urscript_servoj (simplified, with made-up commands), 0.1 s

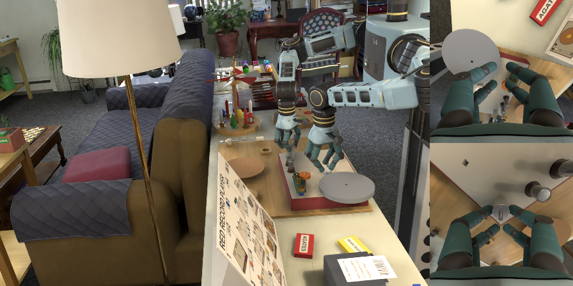R joints 77 21 -100 99 -105 78 -149, 407 -22 103, 0 0 -100, 65 76 0, 22, tips 18 -20 131, 19 18 130, -19 10 128, -19 -10 128. L joints 110 80 -124 134 -97 77 69, 340 277 179, -1 -2 -100, 96 27 -1, 14, tips 18 15 131, 19 -15 131, -19 -15 131, -19 14 131. Torso joints 754. Base. Camera 589 1355 772, 6 -91 -42, -100 -2 -10
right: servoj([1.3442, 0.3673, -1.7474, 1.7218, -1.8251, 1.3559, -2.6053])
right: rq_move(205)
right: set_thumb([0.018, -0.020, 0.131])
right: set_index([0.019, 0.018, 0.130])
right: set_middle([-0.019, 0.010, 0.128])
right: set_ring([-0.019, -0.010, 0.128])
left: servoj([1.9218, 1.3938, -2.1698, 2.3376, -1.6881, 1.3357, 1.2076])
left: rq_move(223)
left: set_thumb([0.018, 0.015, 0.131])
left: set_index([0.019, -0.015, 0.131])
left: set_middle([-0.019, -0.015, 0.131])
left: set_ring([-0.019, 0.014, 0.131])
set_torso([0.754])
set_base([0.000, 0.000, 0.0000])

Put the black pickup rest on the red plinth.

right: servoj([1.3006, 0.4041, -1.7092, 1.7727, -1.8654, 1.3894, -1.9748])
right: rq_move(239)
right: set_thumb([0.019, -0.008, 0.126])
right: set_index([0.019, 0.001, 0.123])
right: set_middle([-0.019, 0.000, 0.123])
right: set_ring([-0.019, 0.000, 0.124])
left: rq_move(224)
left: set_index([0.019, -0.015, 0.130])
left: set_middle([-0.019, -0.014, 0.131])
